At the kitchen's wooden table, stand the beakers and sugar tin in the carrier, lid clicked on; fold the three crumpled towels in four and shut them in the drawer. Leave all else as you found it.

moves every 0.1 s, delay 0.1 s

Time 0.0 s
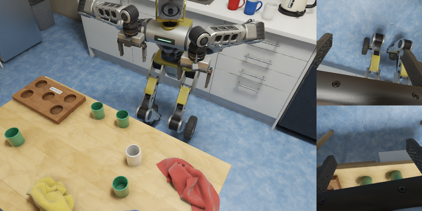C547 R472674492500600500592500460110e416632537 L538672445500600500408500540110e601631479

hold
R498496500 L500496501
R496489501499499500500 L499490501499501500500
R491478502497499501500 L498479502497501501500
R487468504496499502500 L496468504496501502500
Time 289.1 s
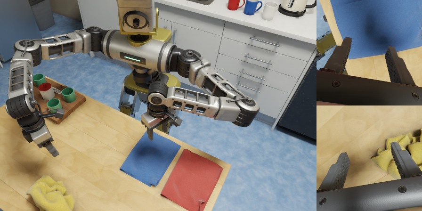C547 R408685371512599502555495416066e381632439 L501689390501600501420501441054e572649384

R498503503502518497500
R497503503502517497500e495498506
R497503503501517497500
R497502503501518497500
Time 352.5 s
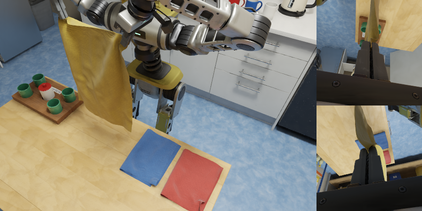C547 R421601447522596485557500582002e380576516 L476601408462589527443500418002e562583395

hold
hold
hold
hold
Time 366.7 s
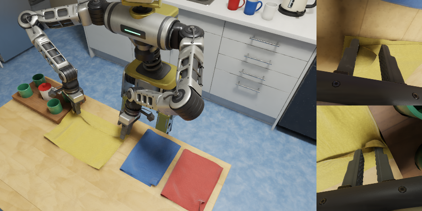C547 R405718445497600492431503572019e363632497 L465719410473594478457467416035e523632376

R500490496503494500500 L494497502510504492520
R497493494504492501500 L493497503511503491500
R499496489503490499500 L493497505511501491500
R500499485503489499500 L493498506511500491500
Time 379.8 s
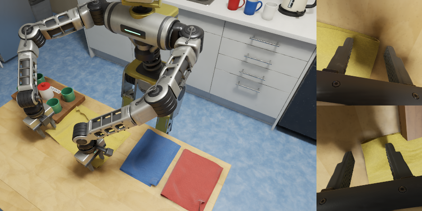C547 R380720416504600506555493583050e369637479 L441720376504600507445508417050e504635382

hold
hold
hold
R500501500 L500501501
R501502500
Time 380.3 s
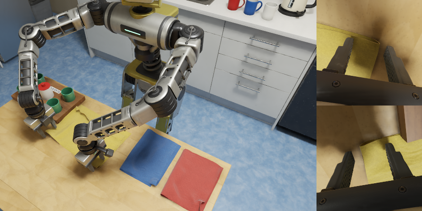C547 R380721416503600506556493583050e369638479 L441721376503600507445508417050e504635382

R501504500 L500501500
R500504500 L500501500
R500504501 L500502500
R500504500 L500502500
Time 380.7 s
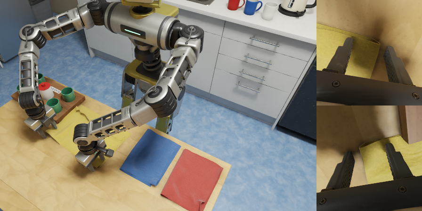C547 R380722417503600506556493583050e369638479 L441721376503600507445508417050e503636382

R500504500
R500504500 L500501500
R501504501500500500494 L500502501500500500494
R501503502 L501502502
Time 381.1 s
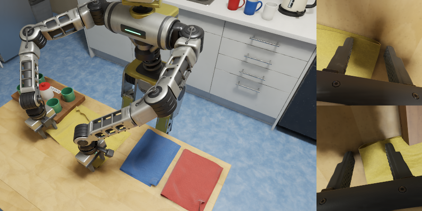C547 R380723417503600506556493583050e369639479 L441722376503600507445507417046e503636382

R502503503501500499488 L502501502500500500494
R502503504 L502500503
R503502505501500500493 L502499503500500500493
R503503506 L502499502
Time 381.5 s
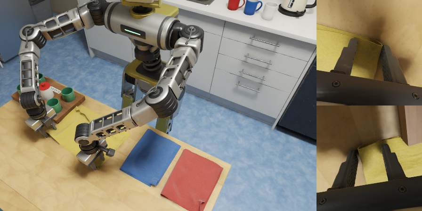C547 R381723417503600506556494583032e369639479 L442722377503600507445507417031e504636382

R503502506501500499492 L502500503500500499494
R503503506 L501502503
R502503504500500500494 L501502503500500500494
R502503505 L502501503
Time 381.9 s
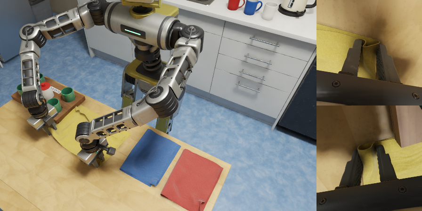C547 R382723419503600506556493583018e368639481 L442722379504600507445508417019e505636382

R502504505501500500493 L502501503500500500492
R502504505 L501501503
R502504505501500500493 L501502503500500500497
R502504505 L502502503
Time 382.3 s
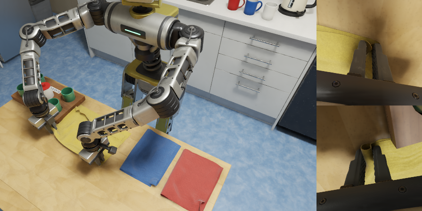C547 R382723420503600506556493583012e368639481 L443723380504600506445507417006e505636381

R502504505500500499494 L502502504500500500495
R502504506500500499494 L502501504
R502503505501500500494
L501502501
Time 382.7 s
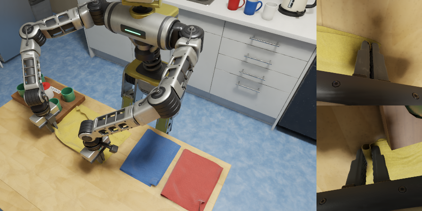C547 R383723421504600506556493583011e368639482 L444723381504600506445507417002e506635381

R500504502
hold
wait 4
R501500503 L501498502
R502495505500499500500 L502494504
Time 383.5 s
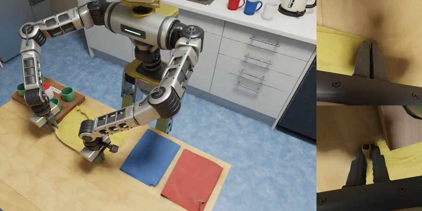C547 R383723422503600507556493583010e368638483 L444723382504600506445507417002e506635381

R503489506 L503488505
R504483507 L505483507
R506480510499500500500 L506480510500501500500
R508478512 L507478513
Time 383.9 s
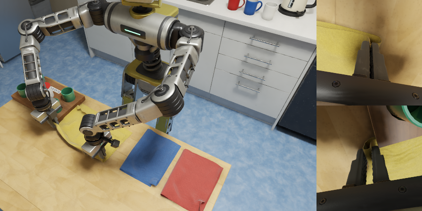C547 R385718425503600506555493583010e366636485 L446717384504600506445507417002e509632380

R508475514499500500500 L509477514499500500500
R510476516499500501500 L510477515499500501500
R510476516499500501495 L510477516499500501500
R510477516500500500495 L511477516
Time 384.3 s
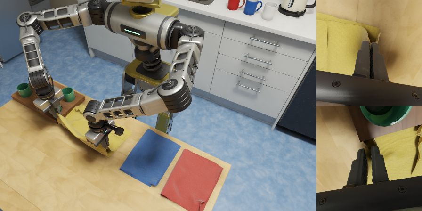C547 R389707431502600503555496583009e364632493 L450707390502600505444505417002e514625378

R511478517500500500500 L511478517499500500500
R511479517499500501500 L511479517499500501500
R511479518499500501500 L511479517499500501500
R512479518499500500500 L511479518499500500500
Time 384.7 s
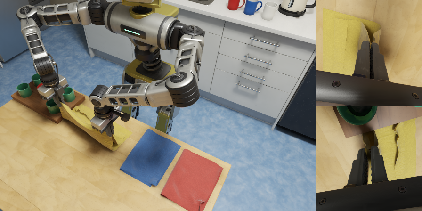C547 R395696439501600502555498583008e362627502 L455696398501600503444503417002e520617377

R512479518499500500500 L511479518499500500500
R511480518499500501500 L511480518499500501500e506484502
R511481518498500501500 L512481518498500501500
R511482517498500501500e500491514 L511483517497500501500e503492502
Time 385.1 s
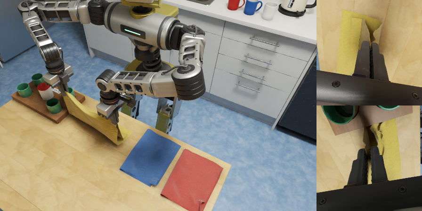C547 R400687447500600499555501583008e362624509 L461687406500600500444500417002e523610377

R510485515498500501500 L509485515497500501500e504488502
R508488512498500501500 L508488513498500501500
R506491510499500501500 L506490510499500501500
R505493507499500501500 L505493507
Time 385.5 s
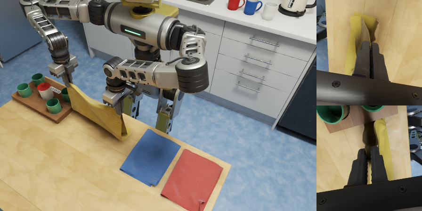C547 R403682452498600496555504583008e362622512 L464682412498600497444496417002e524606378

R503496504 L503497504
hold
hold
hold
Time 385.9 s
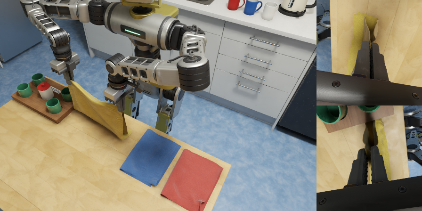C547 R404681454497600495555505583008e362622514 L465680413498600497444496417002e525605378

hold
hold
hold
hold
R498503497 L498502497
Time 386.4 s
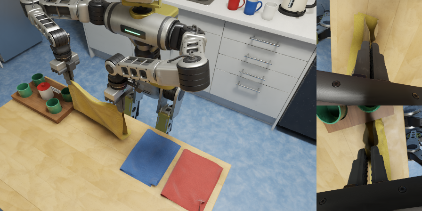C547 R404681454497600495555505583008e362622514 L465681413498600497444496417002e525605378

R496505493501500499500 L496504493
R494507489502500499500 L494507489
R493509486502500499500 L493510487501500499500
R492512484502500499500 L491513485502500499500
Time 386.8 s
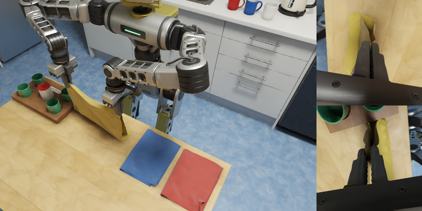C547 R402684450499600498555503583008e362623510 L463684409499600498444497417002e524608378

R490514482503500498500 L490515482502500499500
R490517481 L490517481502500499500
R490518481502500499500 L489518481502500499500
R490519481502500499500e501503483 L489519481502500499500
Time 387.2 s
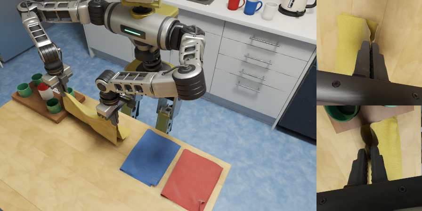C547 R398691442501600502555498583008e362625503 L458691401501600501444501417002e522613377

R490520482502500499500 L490520481501500499500
R490521482501500499500 L491521482501500499500
R490521482501500499500 L491521483502500499500
R491521482502500499500 L491521483502500499500
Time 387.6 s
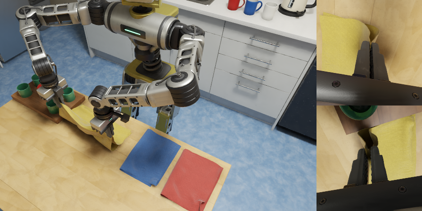C547 R393700434503600505555494583008e363628495 L454700393503600504445505417002e518620377

R491521483502500499500 L491521483502500499500
R491522483502500499500 L491522483
R491522484 L491522483502500499500
R492521485502499499500 L491521484502500499500
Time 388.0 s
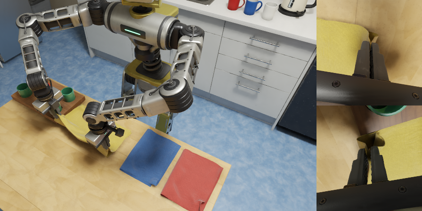C547 R389710426505600508555491583008e365633487 L450710386505600507445509417002e513627378

R492520485502500499500 L492520486502500499500
R493518487502500499500 L493518487502500499500
R494515490502500499500 L494515489502500499500
R495511492501500499500 L495511492
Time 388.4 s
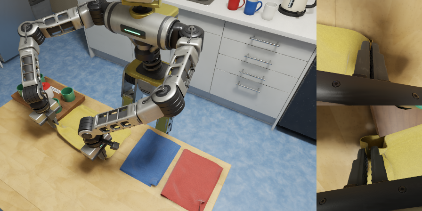C547 R386718421507599512555486583008e368637480 L446718380507599511445513418002e508633380

R497508494 L497508494501500500500
R499504497500500500500
L500501499
R500500500 L500500500
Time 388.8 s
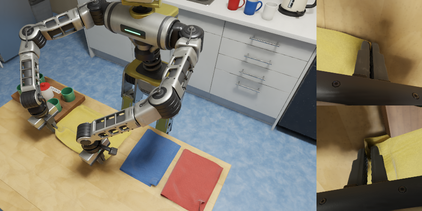C547 R385720419507599512555486583008e369638478 L445720378507599512445514418002e507635381

hold
R500500500500500500510 L500500500500500500515
hold
hold
hold
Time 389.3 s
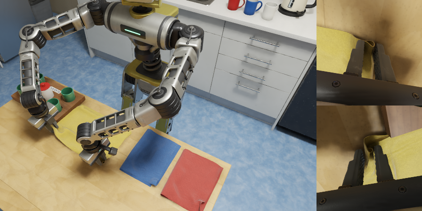C547 R385720419507599512555486583018e369638478 L445720378507599512445513418017e507635381

R499500499500500500509 L500500499500500500509
R498500496 L498500496
R497500493500500500509 L496500494500500500509
R495500491 L495500491
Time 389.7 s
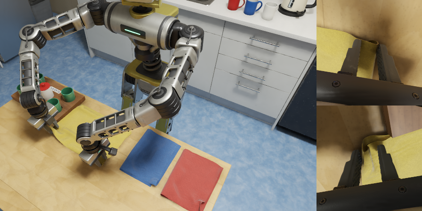C547 R384720418507599512555486582027e370639478 L445720378507599512445513418026e506635381

R493500489500500500504 L494500489500500500504
R493499488 L493500488
R493499488 L493499488
R494497489 L493497489
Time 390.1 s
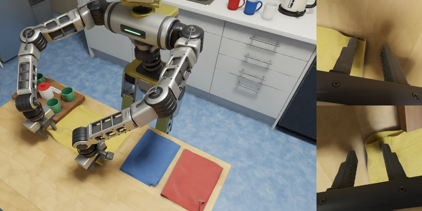C547 R382720414507599512555486582040e371639474 L442720373507599512445513418039e503637383

R495493491 L495493491
R496487492 L496487493
R497482495 L497481495
R498478498 L498478497
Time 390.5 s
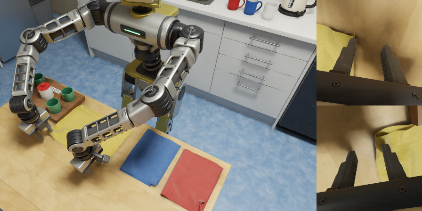C547 R379717410507599512555486583040e373638471 L440716369507599512445513418039e500636384

R499477499 L500478499
R500486500 L500486500
L500495500
R500500500
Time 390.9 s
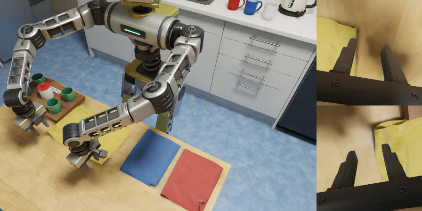C547 R379708409507599512555486583040e372634472 L439708368506599511445513418039e501631382

hold
R500500500500500500507 L501500500500500500507
R502500499500499500500 L502500502500501500500
R504499497500497500500 L504499504500503500500
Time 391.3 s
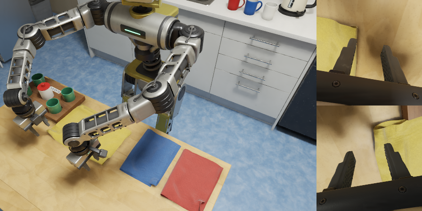C547 R379708409507599512554486583047e372634472 L440708369507599512444513418046e502631382

R506497495499494500500 L507498506500505500500
R507496493499492500500 L509498509499508501500
R510496491498489500500 L512497512499510502500e516491493
R512496490498486501500e505495490 L515496514500513502500e518489493
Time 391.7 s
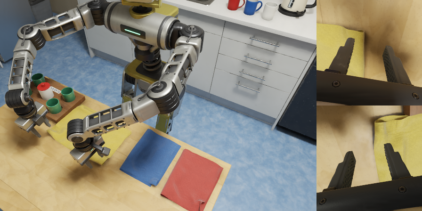C547 R382707406506599511544487589047e373634469 L444707373506599510435511425046e507629380

R515495488498484501500 L517496516500515502500
R516493487498483500500 L518496517499516502500
R516494487497482500500 L519496518499516502500
R516494487497482501503 L519495519499516502500
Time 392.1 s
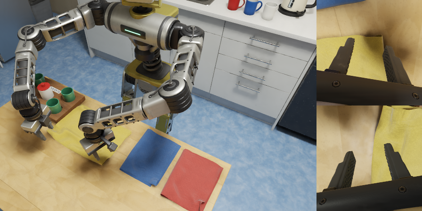C547 R389704400502600509520491598047e376632465 L452705380505600507419508442046e516625377

R518495487498482501500 L519495519499516502500
R520497488498482501500 L518496518500516502504
R521499489498483502500 L517497519500517501500
R523500490498483502500 L515498519499517502500
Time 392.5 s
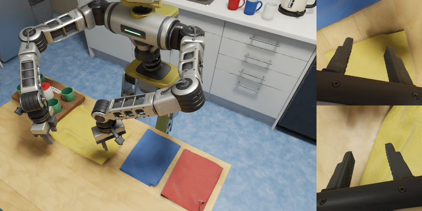C547 R397703395498600506493494600050e379631459 L460703388503600505407505464050e525622376

R524501491498482503500 L512500519499516502500
R525502491498482503500 L509502520500516502500
R525503491498483503500 L507503521500516502500
R524503491498483503500 L506504521500516502500
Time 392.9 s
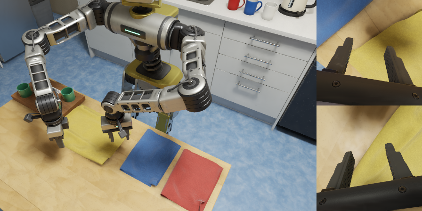C547 R407703391493600502470496595050e383631455 L464704396501600503401501485050e528622376

R525503491498483503500 L505505521499516502500e498498500
R526503491498482503500 L505505520499517502500
R527504491498482502500 L505505520500517502500
R529506491498483502500 L504505521500516503500
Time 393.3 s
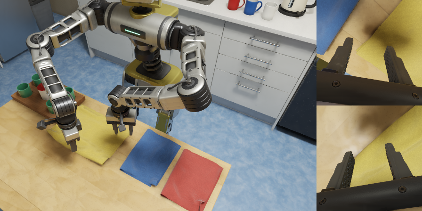C547 R418705387489599497445496584050e389632450 L467706404499600502401498511050e528622376

R532509492499483503500 L503506519499516503500
R535511493499483503500 L502508517499516502500
R534512493499484503500 L501510515500515502500
R532512494500485503500 L499511513501514502500
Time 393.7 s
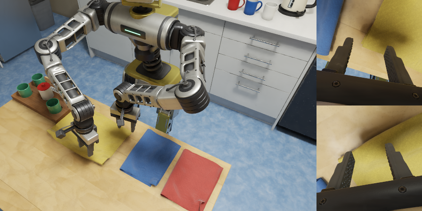C547 R432709383486599492426495567050e398634444 L468709412495600502406495534050e526623376

R528511496500488502500 L498511509500512501500
R522508496500490501500 L497510506500509501500
R516506497500493501500 L498507505500506501500
R512505498 L499505503500503501500
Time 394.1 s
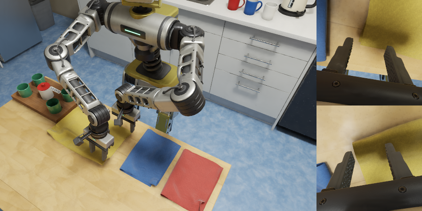C547 R443713381484598490415492553050e407637440 L467713416494600504413493549050e523627376

R506503499499499500500
hold
L499500500
R500499500
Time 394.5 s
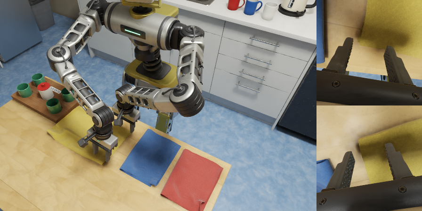C547 R445714381484598489414492551050e409638439 L467714417493600503414492551050e523628376

hold
hold
R500504500 L501503500
R500508499 L501507499
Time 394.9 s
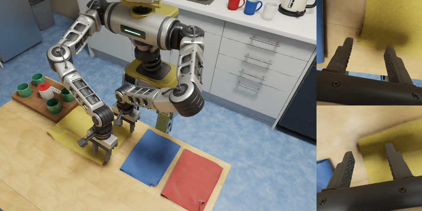C547 R445714381484598489415492551050e409637439 L467714417493600504414492551050e523628376

R501511498501499500500 L501511499
R501511498 L501512499500501500500
R501510499 L501510499
R500508498 L501508499
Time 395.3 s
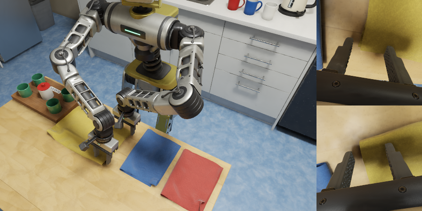C547 R446719380484598490414492551050e412641438 L467719416493600504415492551050e522631376

R500505499
L500501500
L500500500
hold
hold
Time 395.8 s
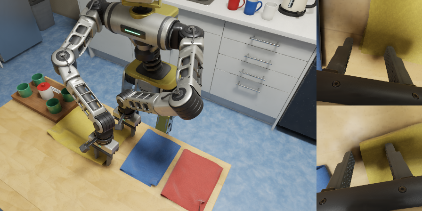C547 R446720380484598490414492551050e412641438 L468721416493600504415492551050e522631376

R500501500 L500501500
R500503500
R500504499 L500501500
R499503499 L500501500
R499503500 L500501500
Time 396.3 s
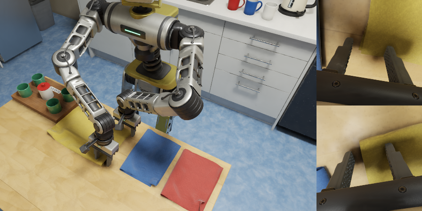C547 R446722379484598490414492551050e413642438 L468721416493600504414492551050e522632376

R499503500 L500501500
R499503499 L500501500
R500503500500500500494 L500501501501500500493
R499503500 L498501501
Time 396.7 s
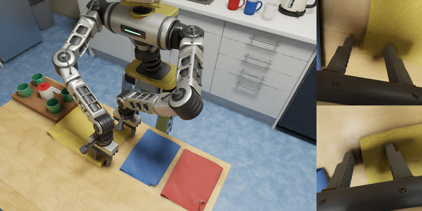C547 R445722379485598490414492550049e413643439 L468721416493600504415492551047e522632376

R497503501500500500488 L497501501500500500494
R496502502 L497501502
R495502502500500501493 L497501502500500500494
R494502503 L496500502
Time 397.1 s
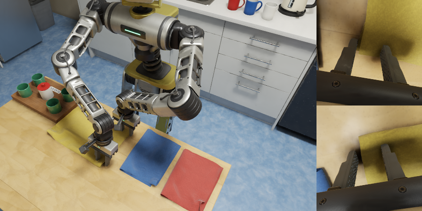C547 R445723380485598489414493550031e412643439 L466722417493600504415492551031e521633377

R494502503500501501492 L496500502500500500494
R494503503 L497501501
R495503502501500501494 L497501501500500500493
R494503502501500501500 L497500501
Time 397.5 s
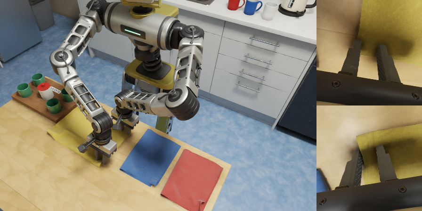C547 R443723381485598489414492551018e410642440 L465722418493600504415492551018e519633377

R495502502500500500493 L496500502500500500494
R494502503 L496502502
R495503503500500500495 L497502502500500500496
R495503502 L497501501
